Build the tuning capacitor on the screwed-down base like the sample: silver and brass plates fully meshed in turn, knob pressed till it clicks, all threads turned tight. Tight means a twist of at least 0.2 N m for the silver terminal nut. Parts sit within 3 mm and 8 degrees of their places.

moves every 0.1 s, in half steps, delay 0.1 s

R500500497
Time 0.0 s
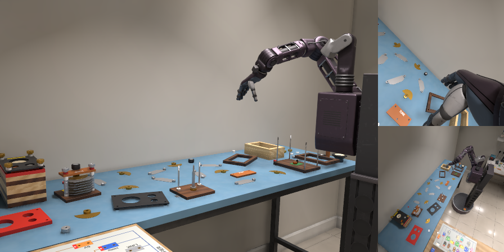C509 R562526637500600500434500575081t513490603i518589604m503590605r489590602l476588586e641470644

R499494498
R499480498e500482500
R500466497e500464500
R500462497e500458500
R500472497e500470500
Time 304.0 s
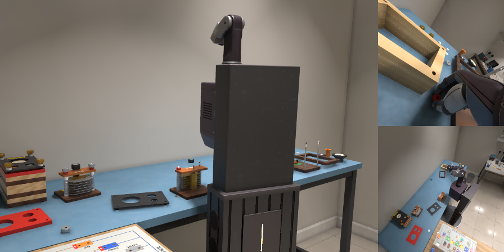C509 R613611702500600500591500542011t512526605i520549605m505549605r492533550l483531548e599538630

R499472497e510476499
R499446497l500499501
R498426496
R493418496500498500500
R484424495500492500500l500499501
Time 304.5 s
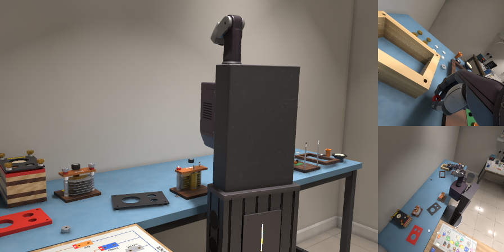C509 R613599702500600500591500542011t512525605i520549605m505548605r492533550l483530548e605529629

R459446494500480500500
R431470490500464500500l501500501
R401484486500448500500
R382488479500436500500e510482492
R372492471500430500500e509484494
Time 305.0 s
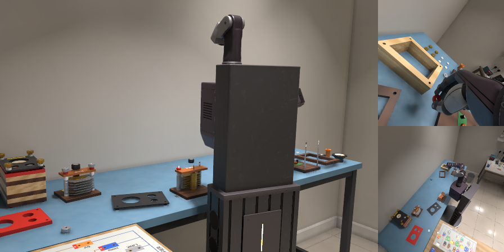C509 R596589700500600500574500567011t512525605i520549605m505548605r492533549l483530549e610523626

R372492464500428500500e505486496
R375492456499428502500e505490496
R378490451499426502500e500494500
R382492444499424502500e500496500
R387490440499424502500e496494502
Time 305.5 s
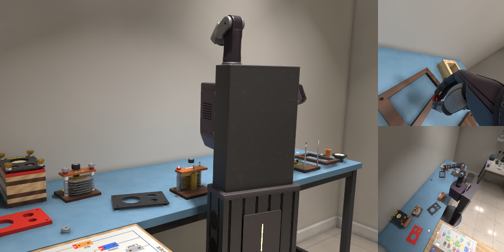C509 R564587689500600500517500598011t512525605i520549605m505548605r492533549l483530549e610520626

R391490433499424502500e493490503
R396490429500424500500
R403492424500424500500
R407492422499424502500
R413492416497424501500
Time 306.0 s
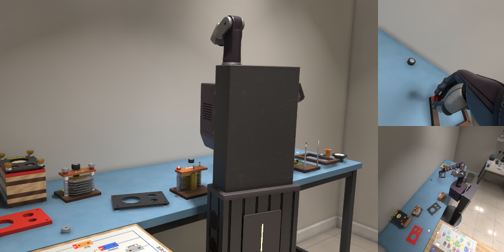C509 R537585672500600501451499587011t512525605i520549605m505548605r492533549l483530549e608518627

R421492414497424501500e477482511
R428492411499424502500e474478512
R433490410499424502500e468478513
R440492407500424500500e466482514
R447492406500424500500e461480514
